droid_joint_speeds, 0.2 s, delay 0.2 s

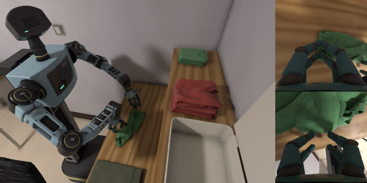R joints 55 24 -87 95 -117 81 6, 381 -36 37, -9 4 -99, -43 -90 0, 30, tips 19 -23 131, 19 23 131, -19 23 131, -19 -24 131. L joints 15 42 -39 108 38 -60 127, 490 159 64, 44 -29 -85, -15 -96 25, 0, tips 19 3 131, 19 -6 133, -19 -12 130, -19 2 131. Torso joints 757. Base. Camera 661 -608 921, -15 72 -67, 99 16 -5

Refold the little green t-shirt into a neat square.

[-0.03, -0.01, -0.02, -0.05, -0.02, -0.04, -0.02, 0.73, 0.000, 0.000, 0.000, 0.000, 0.000, 0.000, 0.000, 0.000, 0.000, 0.000, 0.000, 0.000, 0.00, 0.00, 0.00, 0.00, 0.00, 0.00, 0.00, 1.00, 0.000, 0.000, 0.000, 0.000, 0.000, 0.000, 0.000, 0.000, 0.000, 0.000, 0.000, 0.000, 0.000, 0.000, 0.000, 0.00]
